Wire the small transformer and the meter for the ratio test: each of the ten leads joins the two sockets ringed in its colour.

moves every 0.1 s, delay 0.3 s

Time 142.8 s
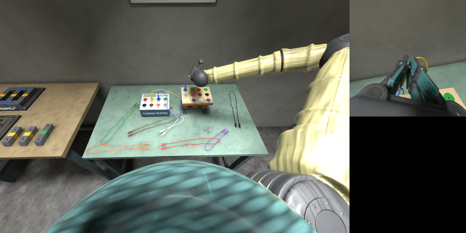C552 R531627446496534594590542488006e631552352 E484553

R498536494
R499529498
R500519499500500499500
R500510500
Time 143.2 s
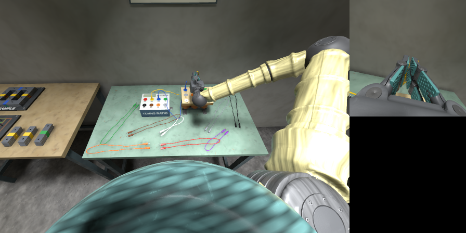C553 R531637437497503600600501503006e622559360 E484553

R500504500
hold
hold
R501502499500501499500
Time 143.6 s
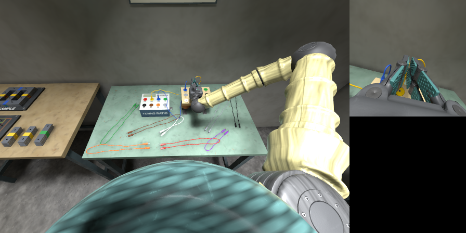C553 R530644437498503600600500502006e619562362 E484553

R501505499
R500506500
R500504500
R500504499
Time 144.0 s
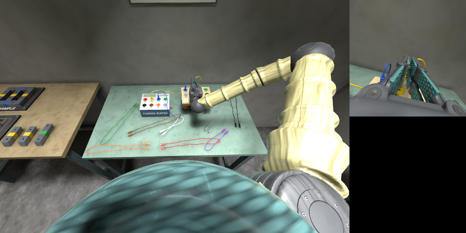C553 R531646436498503600600499502006e619563362 E484553

R500504499499500499500
R499503500
hold
hold
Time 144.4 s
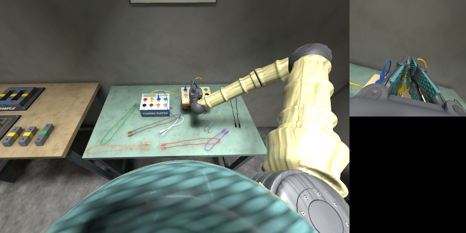C553 R531647436499503600600499501006e619563363 E484553

R500504499
R500507499
R500509500499500500500
R500510500498500500500
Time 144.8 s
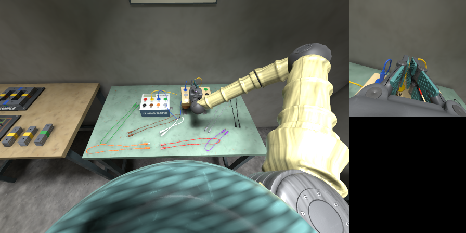C553 R531648437499504600600499501006e618563363 E484553

R500511500497500500500
R500512500496500500500
hold
R501509499
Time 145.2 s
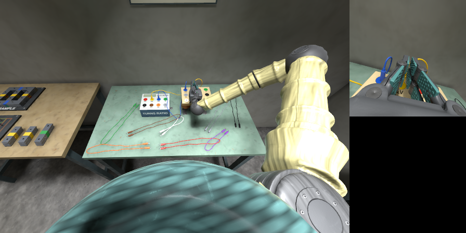C552 R531650437499503600600499502006e618565364 E484553

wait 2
R501504499498500499500
R501499499500500499500
R501498499500500500500
hold
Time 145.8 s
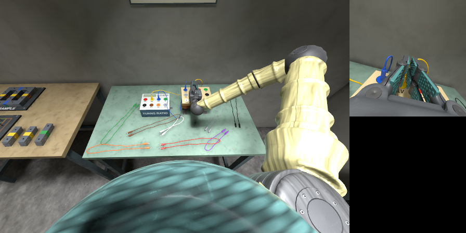C552 R531651437498504600600499502006e617565364 E484553

hold
R500498499501500499512
hold
hold
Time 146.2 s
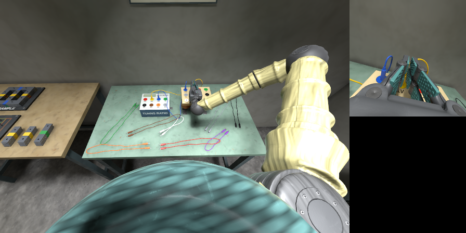C553 R531650436498504600600499502006e618565363 E484553

hold
R500500499
R500499492
R500498483
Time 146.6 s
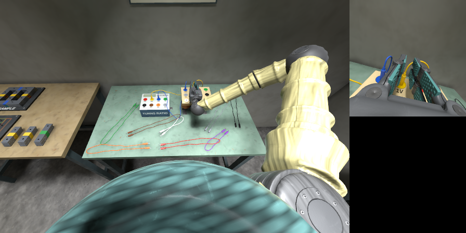C553 R531650436498503600600499502018e618565363 E484553

R500495469
R500491457
R497481453498500500500e510492492
R492473453495499500500
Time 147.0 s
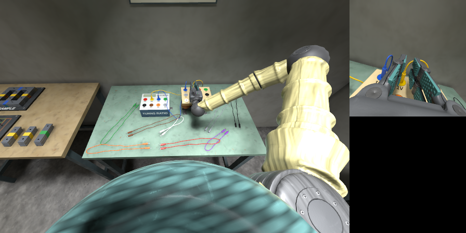C553 R531650433498503600600499502018e619565362 E484553

R488477452484495499500
R486488450472491498504
R490503449466490496500
R495518449463490493506
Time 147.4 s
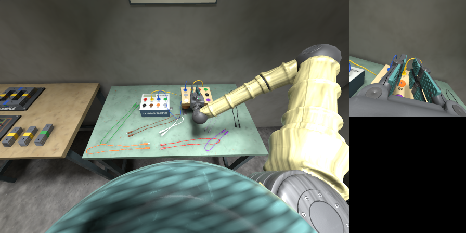C553 R530643413497507600600499503018e624562359 E484553

R500530451463492492500
R506536452465495492500e500475492
R511539451467497492500e495478498
R515539449468499492504e494485501
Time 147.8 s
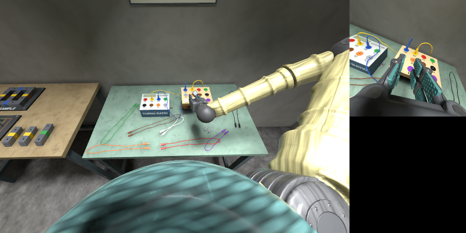C552 R526644392487552585598497517024e635550348 E484553

R519537448471502494500e497491501
R522534448473503495500e498495500
R523532448475503496500
R524532446476504497500
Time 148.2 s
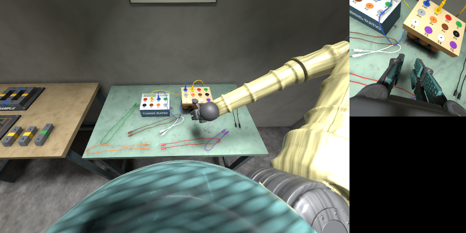C553 R531660370492586550597496524029e635542346 E484553

R524531448479504498500
R522529453483504499500
R516525467490503499500
R509520481
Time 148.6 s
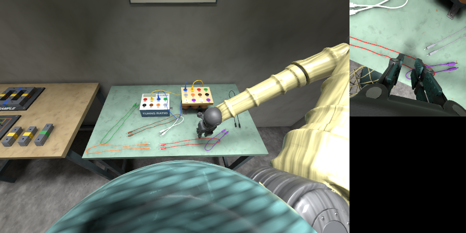C553 R542676344499599512598499520028e637544344 E484553

R503515492
R500511497
hold
R500501500
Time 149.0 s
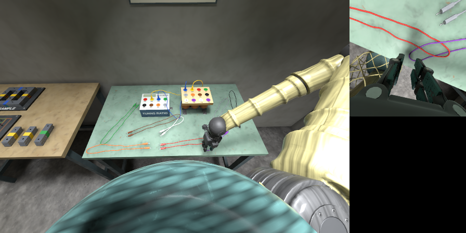C553 R548686332500600500599500517028e638551344 E484553

hold
hold
R500503501500495500489
R501507502500490500500
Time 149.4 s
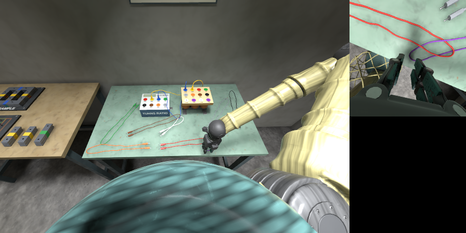C553 R548688332500600500599500517028e638552345 E484553

R501508503499488500500
R501508503499489500500
R500510502500493500500
R500512500
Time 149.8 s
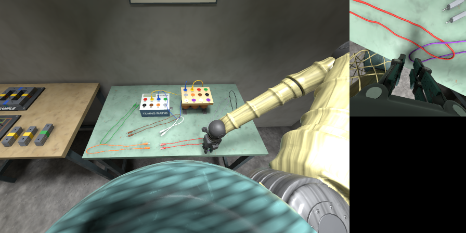C553 R548689332500600500597500524017e636551347 E484553

R500512499
R500510499
R499507500
R499505500
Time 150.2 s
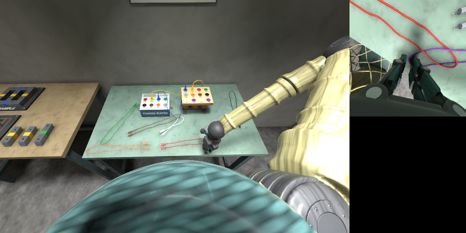C553 R549694333500600499594500534017e633552350 E484553

R500503500
hold
R500502500500500500483
hold
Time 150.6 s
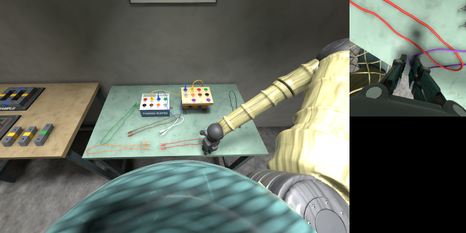C552 R548697333500600500594500534017e632555352 E484553

hold
hold
hold
hold
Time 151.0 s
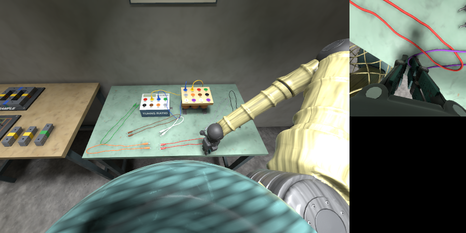C553 R548698333500600500594500534004e632555352 E484553

R500497500
R501492501
R504483504
R508475508500501500500e518481479
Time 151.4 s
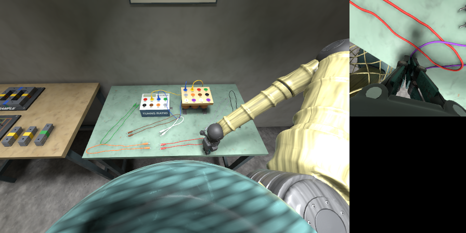C553 R549698333500600500594500534003e632555352 E484553

R511470511500503500500e528482469
R513469513500504500500e527481467
R514468514500505499500e523480468
R514468514500505499500e523484466
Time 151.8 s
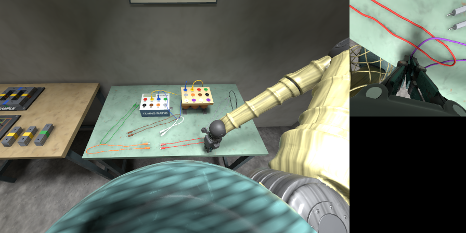C553 R551691335499600500594501534003e637549346 E484553

R514468514500506499500e530501459
R513469512500507499500e536520454
R512471510500506499500e538535452
R510472510500506499500e534547454
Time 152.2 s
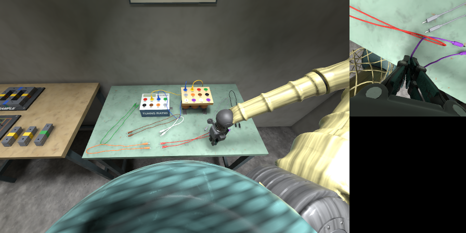C553 R558675342499600500597501526003e653543325 E484553

R509471509500507499500e527556457
R508470508500507499500e521556462
R508470507500507499500
R508469507500507499500e507535481
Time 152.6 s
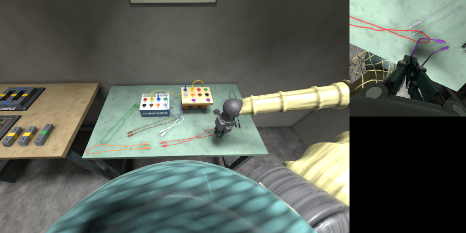C553 R562662346499600500599501517003e668563304 E484553

R507469507500507499500e504518488
R506471505499506499500
R504472504500506499500
R504472504500505499500
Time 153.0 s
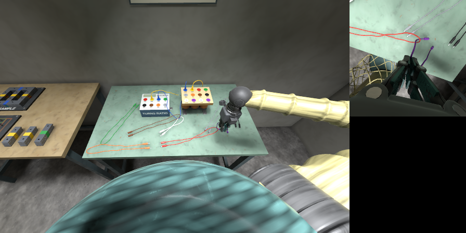C553 R565649350499600500600501506003e672581293 E484553

R504472503500505499500
R502472503500504500500e499492502
R501472502500503500500
R501473502499503499500
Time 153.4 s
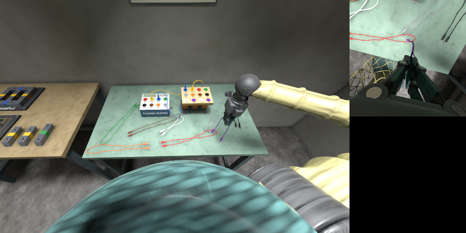C553 R568636351499600500600501498003e672583292 E484553

R501474502500503500500
R501476501500502500500
R500480500
R499483500
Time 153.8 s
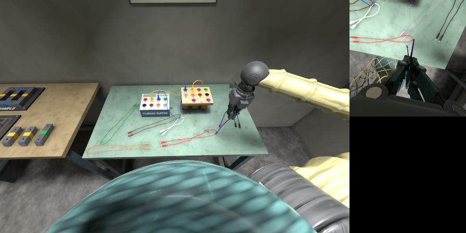C552 R568626352500600500600500494003e672580293 E484553

R499487500
R499492500
R500495500
hold
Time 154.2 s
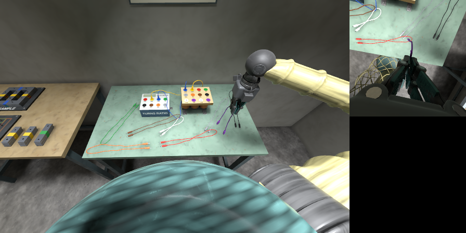C553 R569617353500600500600500492003e672578294 E484553

R499499500500501500500
hold
hold
R500500499
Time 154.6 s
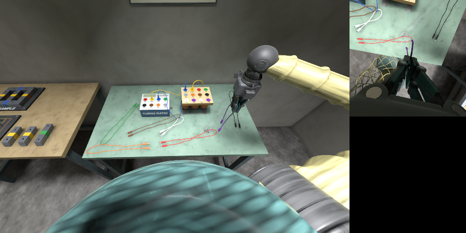C553 R569614353500600500600500492003e672577294 E484553

hold
hold
hold
hold
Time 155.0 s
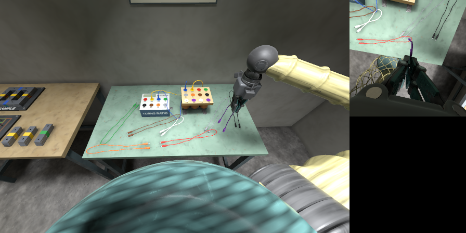C553 R569614353500600500600500491003e672577294 E484553

hold
hold
hold
hold
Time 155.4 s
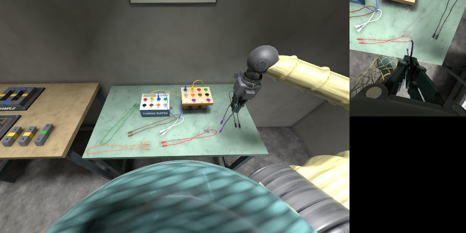C553 R569614353500600500600500491003e672577294 E484553

hold
hold
hold
hold
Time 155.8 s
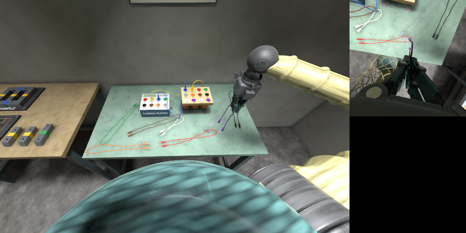C553 R569614353500600500600500491003e672577294 E484553

hold
hold
hold
hold
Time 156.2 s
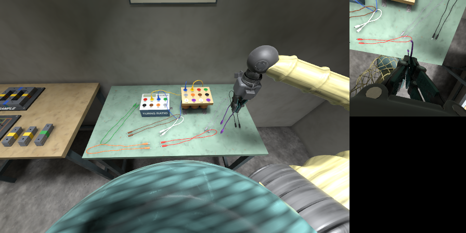C553 R569614353500600500600500491003e672577294 E484553

hold
hold
hold
hold
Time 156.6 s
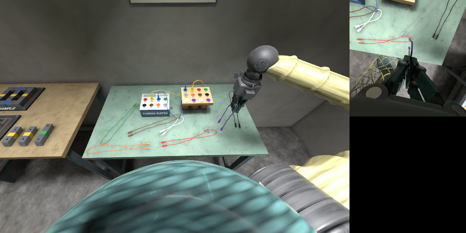C553 R569614353500600500600500491003e672577294 E484553

hold
hold
hold
hold
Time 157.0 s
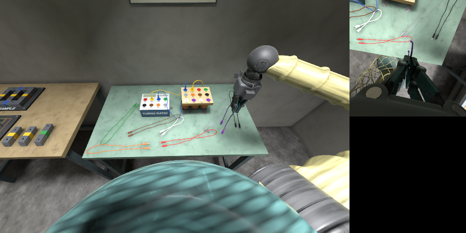C553 R569614353500600500600500491003e672577294 E484553

hold
hold
hold
hold
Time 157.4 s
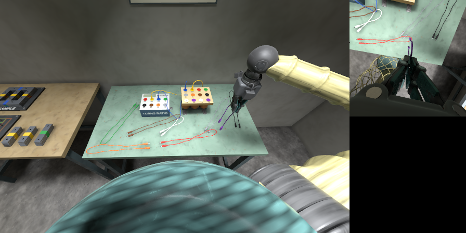C553 R569614353500600500600500491003e672577294 E484553

hold
hold
hold
hold
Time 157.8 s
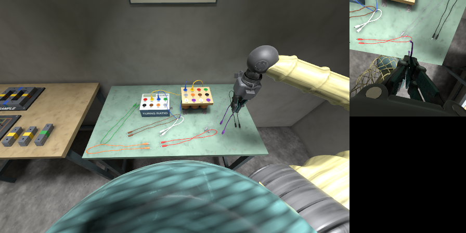C553 R569614353500600500600500491003e672577294 E484553

hold
hold
hold
hold
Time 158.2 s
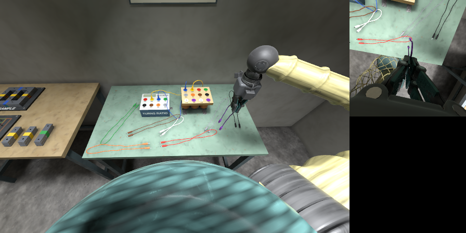C553 R569614353500600500600500491003e672577294 E484553

hold
hold
hold
hold
